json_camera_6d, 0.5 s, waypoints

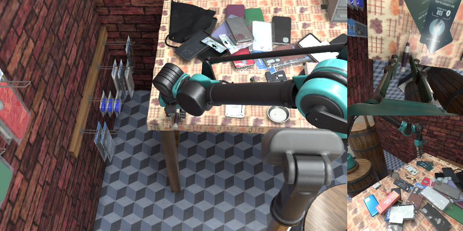R 9 -2 1314, 9 41 91, 99 9 -14, 29. Camera 1116, -7 -55 -83
{"arm": {"position": [0.009, -0.002, 1.314], "rotation": [0.139, -0.910, 0.391, 0.986, 0.091, -0.139], "gripper": 0.029}}

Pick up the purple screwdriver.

{"arm": {"position": [0.009, 0.000, 1.311], "rotation": [0.083, -0.995, -0.056, 0.986, 0.090, -0.140], "gripper": 0.029}}
